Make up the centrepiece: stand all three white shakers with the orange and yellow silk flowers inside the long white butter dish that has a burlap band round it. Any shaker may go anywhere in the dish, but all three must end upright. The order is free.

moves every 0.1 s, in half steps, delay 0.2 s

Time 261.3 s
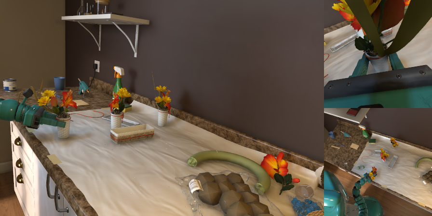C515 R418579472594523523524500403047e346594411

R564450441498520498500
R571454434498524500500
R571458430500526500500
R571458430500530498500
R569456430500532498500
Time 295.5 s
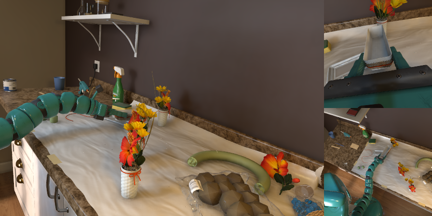C515 R465582520583528549553486416061e382578444

R518504555e507442558
R524506540498500500500e518444543
R522506528
R516502517498498500500
hold
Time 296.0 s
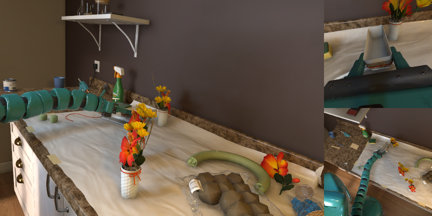C515 R470584535584528546552483416061e383564460

hold
hold
hold
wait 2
R499498496
hold
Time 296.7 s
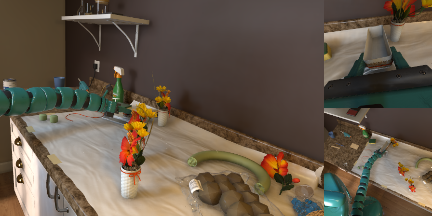C515 R471584536584529547553482417061e384561461

hold
R498498498
R498498498
hold
R500496498
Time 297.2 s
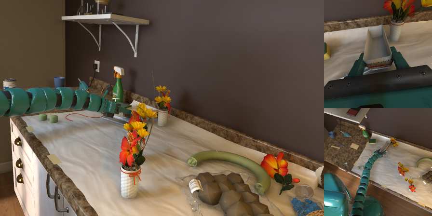C515 R471584535584529547553482417061e384562460

R509494495502502500500
R517494492502504500500
R520496491
R518498491
R514496490
R512496490
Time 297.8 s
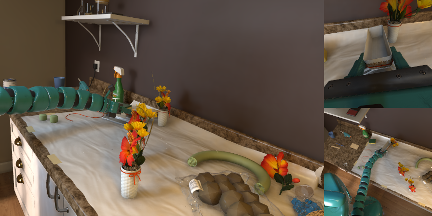C515 R475584534584529546551483416061e388559460

R510496489
R510496489500502500500
R508496487500504500500
R511496483500506500500
R509496483500506500500
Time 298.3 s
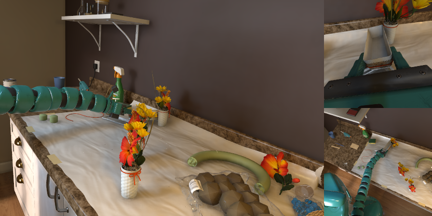C515 R478584532585529545551483415061e390558459

R511496481500506498500
R511496481500506498500
R513498478500508500500
R514498476500510500500
R514496472500510500500
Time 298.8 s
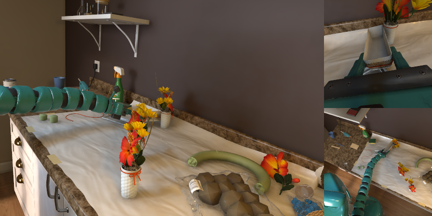C515 R482584527587529540546483413061e391559458

R519496468502512500500
R520496463502514498500
R520498461500514498500
R518498462500512500500
R518498462500514500500
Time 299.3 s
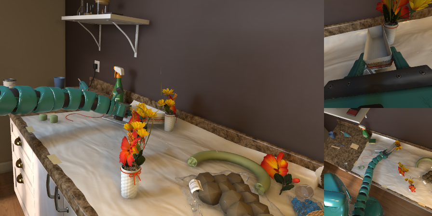C515 R487584519591529530536483408061e393559457

R516498460500514500500
R516498458500514500500
R514498460500514500500
R514500458500516500500
R512498459500516500500
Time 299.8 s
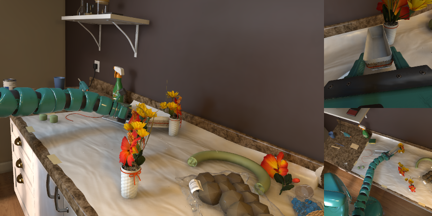C515 R492584510594529519525483405061e394560456

R511498457500516498500
R510498459500516498500
R510498459500516500500
R508496459498516500500
R507496456500516500500
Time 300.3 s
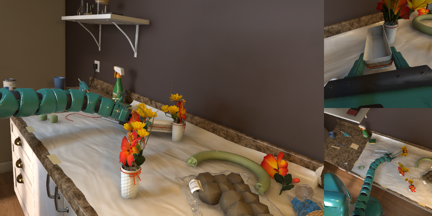C515 R496584499596529506511483402061e396559455

R505496456500516500500
R504496458500516500500
R504498458500514500500
R502498462500514500500
R501498468500512498500
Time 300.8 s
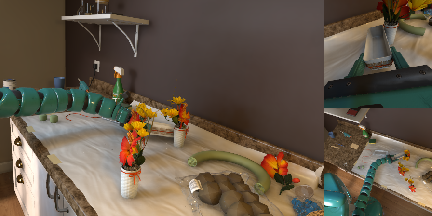C515 R498584488595529492497483402061e397559454

R498498475
R496498483
R498498490
hold
R498496498500502500500
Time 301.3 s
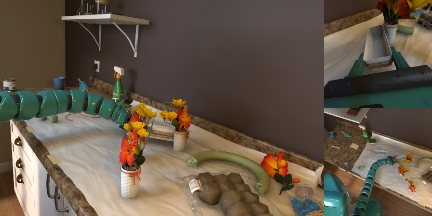C515 R498584482595529486491483402061e396563453

hold
hold
hold
hold
hold
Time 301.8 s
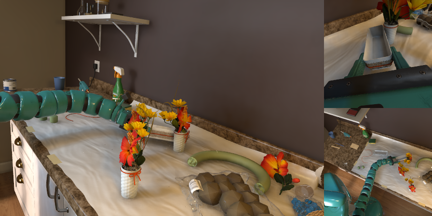C515 R498584482595529485490483402061e397562453

R498496498
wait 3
R493498493498500500500
R486498488
R482498483498500498500
R480498483
R480500485
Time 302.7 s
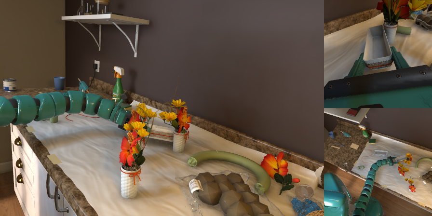C515 R496583480595529485490482402061e395567451

R482496487
R484502485
R488498486
R491498491
hold
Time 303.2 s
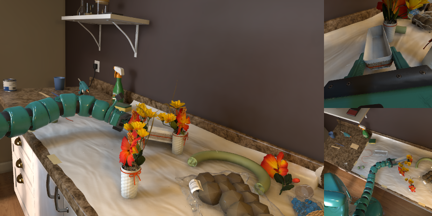C515 R492584476595529486490482402061e392574447

hold
hold
R490494513504494499500
R482492524507486497500
R474494522509476497500
R471496516510470498500
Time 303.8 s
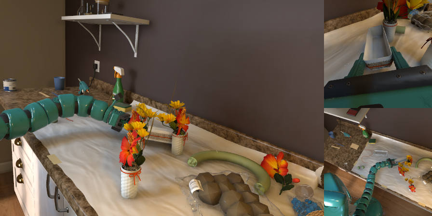C515 R491583478595529489493484401061e390576446

R469492507515466496500
R467494501513466496500
R466498495511464496500e491552426
R465498493510464498500e497544425
R461502488510462498500
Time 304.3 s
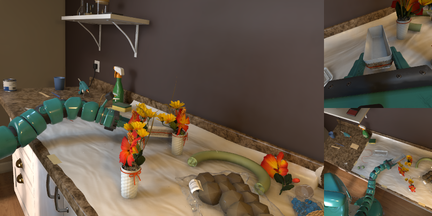C515 R483582481594527519521494402061e386589430

R459504488508462499500e505538416
R459508488504466499500e513532413
R459514490500470498500e517524416
R467518493500476498500e515518427
R477528494500484500500e513514441
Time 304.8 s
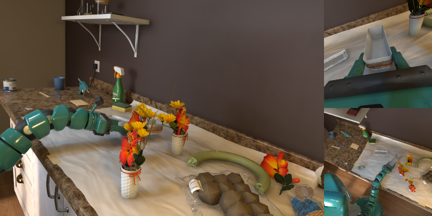C515 R472584477583524549551500414061e387599409

R488528498500492500500e510510461
R496518499500496500500e507504479
R498508502e503502490
hold
R498500500
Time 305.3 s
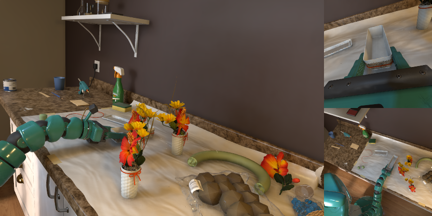C515 R468589476578524558560500420061e389601399

hold
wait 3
R500500502
hold
hold
R498500502
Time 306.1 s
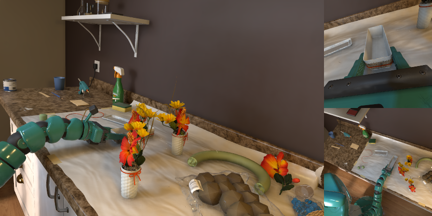C515 R469590476578524558560500420061e390601400

hold
hold
R498500502500500500527
hold
hold
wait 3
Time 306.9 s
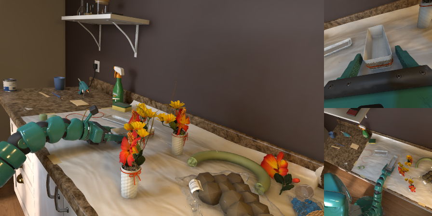C515 R468590476578524558560500420088e390601400

R493496495
R482494487e500496476
R467490477499500504500e504488458
R452484469497500508500e505478450
R449478466493500509500e509470455
R454474471490500513500e514460464
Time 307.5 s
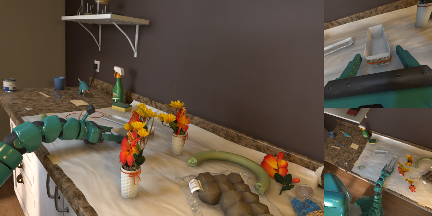C515 R464589473578526558560501420088e390599392

R465478479490500513500e515460478
R476482484493500509500
R485490492495500507500
R492494497
hold
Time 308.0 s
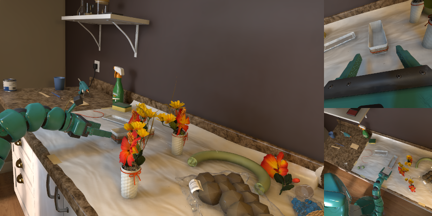C515 R454584466575536555559500420088e392591387

hold
hold
hold
R504496484500506500500
R511494465500512500500
R516492450500520500500
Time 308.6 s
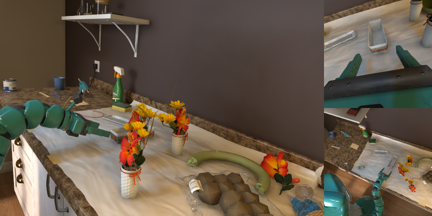C515 R454583464575538554558501419088e392591386

R521490444500528500500
R525492443498534500500
R527494443498536500500
R528494446500536500500
R534494449500536500500
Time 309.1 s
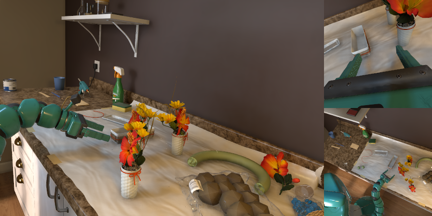C515 R460581450586537534537500407088e392589385

R537494457498532500500e508492527
R538494465498528500500e510492528
R533494481500520500500
R528494490500514498500
R517498496
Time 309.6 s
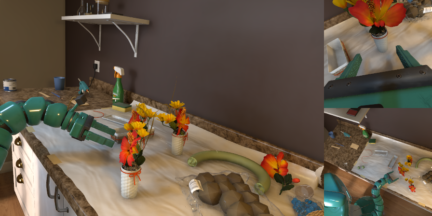C515 R470580440592538511512500401088e394587390

hold
hold
hold
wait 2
R518504503500500500494
R540510504
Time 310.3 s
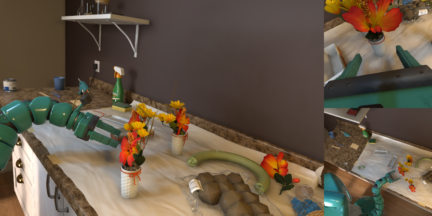C515 R472580439592537508509500400088e395586391

R558514505498500502500
R566514504
R556508504500500500500
R536506503
R518504501
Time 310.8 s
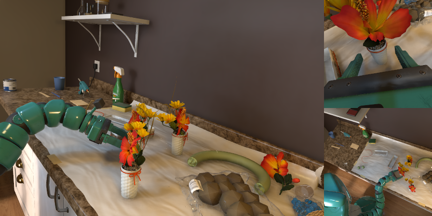C515 R486583440592538507508499400082e401585395

hold
hold
R498496500500500498460
R498498500500500500460
R498498502500500500460
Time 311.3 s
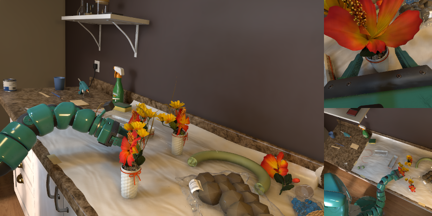C515 R489584440592538508508500400082e402585395

hold
hold
R498498500500500500470
hold
hold
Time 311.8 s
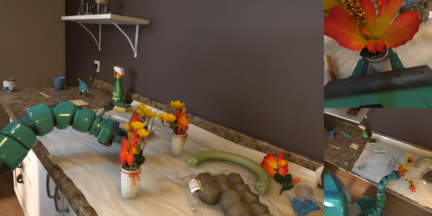C515 R489584440592538508508500400047e402585395

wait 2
R486486510
R475472520500498498500
R462454535
R458442550500496500500
R465434570500494500500
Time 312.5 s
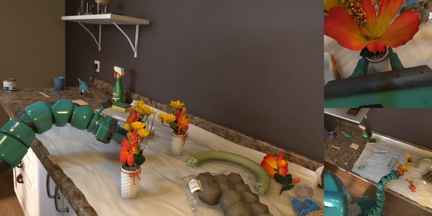C515 R486580443592537509509500400046e400583397

R482436582500492500500
R496446592500490500500
R505456598500490500500
R513464601500490498500
R519470602500490498500
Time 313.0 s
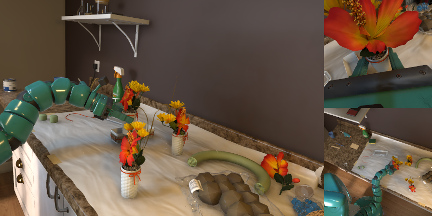C515 R481565463591538515516500401046e399571417

R526486597500490498500
R531498590500492498500e489470585
R534512572500492498500e502480567
R532524555e503482547
R524534532e499492522
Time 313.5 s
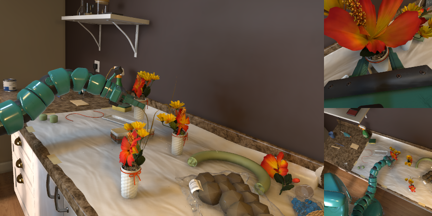C515 R489561488590538521523499403046e396560440

R508530515502496500500e499500508
R500520502
hold
R498498500500500498500
hold
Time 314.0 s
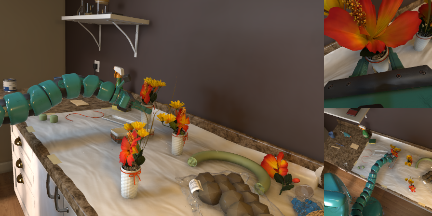C515 R494568494589538524526500403046e396560443

R498498500
R498504498
R498520498
R500536500
R500544500
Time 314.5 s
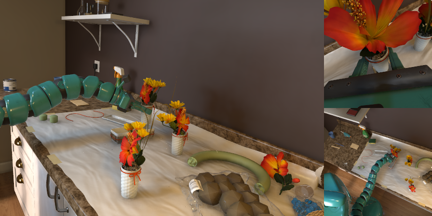C515 R494569494590537524525500403046e396561443

R500544500
R500538500
R500528502
R498518502
R498510500
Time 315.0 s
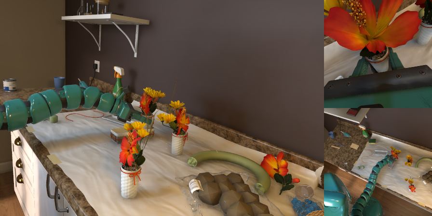C515 R495580494590537523525500403046e395566443

hold
hold
R498500498500500500521
hold
hold
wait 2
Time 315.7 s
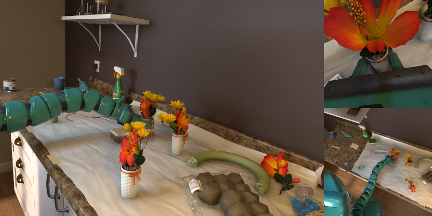C515 R495582494590537524526500403046e395567442

R498496500
R492496499
R481496493
R463492488
R450490484
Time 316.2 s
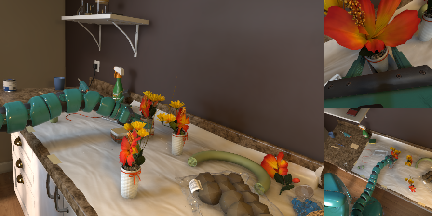C515 R494583494590537524526500403067e395569441

R442488485
R446488486
R455490489
R467494491
R479498495498502502500
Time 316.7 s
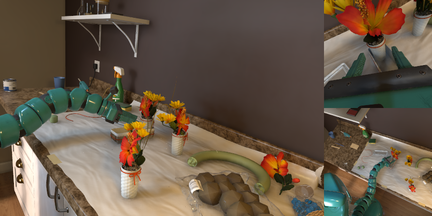C515 R481579490590537524526500403067e391576433

R490496499
R496496501500500500500
hold
hold
hold
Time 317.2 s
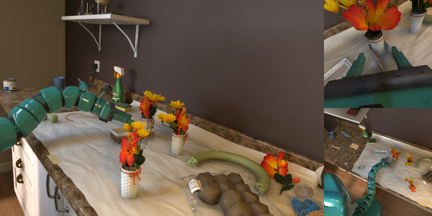C515 R477579489590538523525500403067e390577433

hold
R496496499
hold
R498496500
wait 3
R497494477500502500521
R495492453500508500500
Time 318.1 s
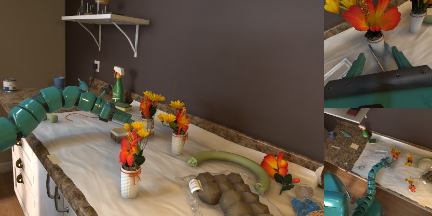C515 R477579489590538523525500403067e390577433

R494492420500516500500
R491496398500522500500
R491498383500528500500
R490500377500534500500
R488508377498540500500
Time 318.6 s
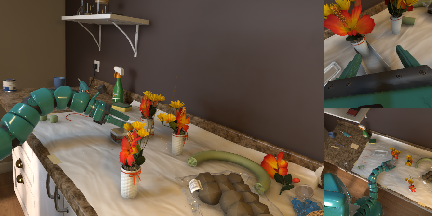C515 R475577469592537511511501401088e392581421

R488508381498542502500
R488512381498542502500
R488510381500542500500
R490510381500542500500
R492510377498542502500
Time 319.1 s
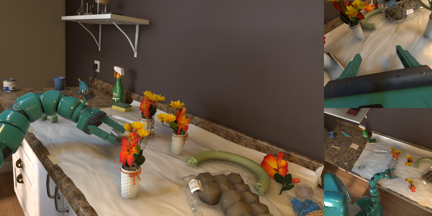C515 R472579438590537479477501403088e392584410

R498508376498540502500e508512471
R506504382500536500500e504526486
R512500395500530500500e505526495
R517496412498522502500e509518495
R520494436498514502500e510510500
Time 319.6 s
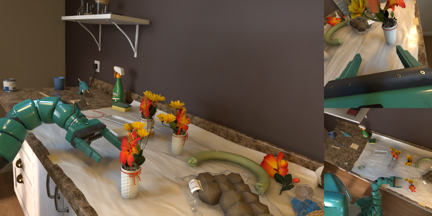C515 R473581407580538453448501414088e394588404

R518494460500508500500e508506503
R509496483e503504505
hold
R498498500
hold
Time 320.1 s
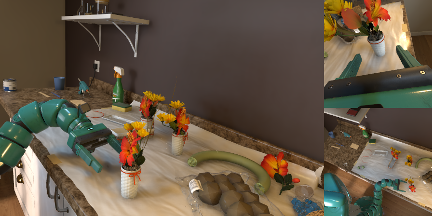C515 R477580398576538447443500418088e395589404

hold
hold
hold
R499498504
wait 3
R514504488500502500493e506504501
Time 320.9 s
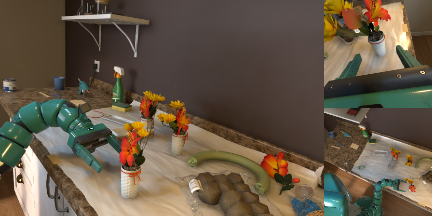C515 R477580398576538447443500418088e396589404

R532508475e512508498
R548512465e522506487
R554512462498500500500e528502478
R546512466e524502477
R530510476
R514504488
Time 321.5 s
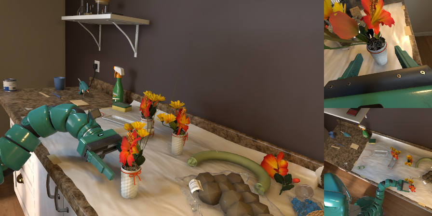C515 R488582390575538445441500419081e402590401

hold
hold
R498500502500500500460
R498500502500500500460
R498500502500500500460
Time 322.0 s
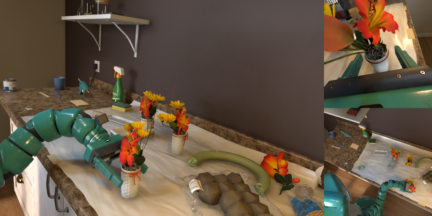C515 R491583388575537446442500419081e403590400

hold
R498498500500500500470
hold
hold
hold
hold
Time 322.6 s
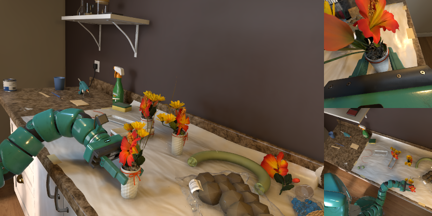C515 R491583388575538446442500419046e402590400

hold
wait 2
R500482514500496498500
R499464530500492498500
R494448554500488500500
R487442575500482500500
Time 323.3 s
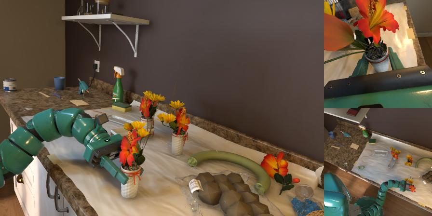C515 R491581390577537448443500418046e403588401

R482446592500476498500
R476458604500472498500
R473472609498470500500
R469478609498468500500e469494542
R469482609500464500500e468498538
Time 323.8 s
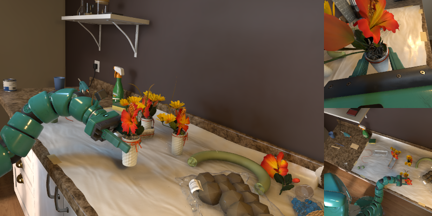C515 R487569412585537464461500408046e399582412

R467486610500464500500
R467490610500464500500
R469490613500464500500
R473492613500464500500
R477496614500466498500
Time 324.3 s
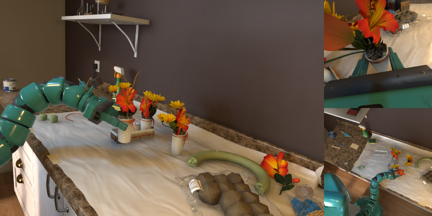C515 R479566441592537492491499400046e391581421

R481502612502468498500
R487504611502472500500
R495508598500478500500
R504508581500484500500
R510510554502488500500
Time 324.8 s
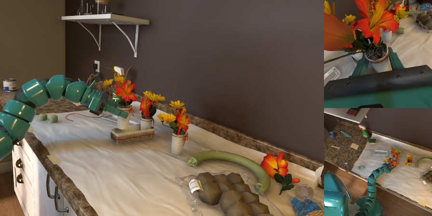C515 R475566471591538517518499402046e388578430

R513510532502492500500
R508502513
hold
hold
hold
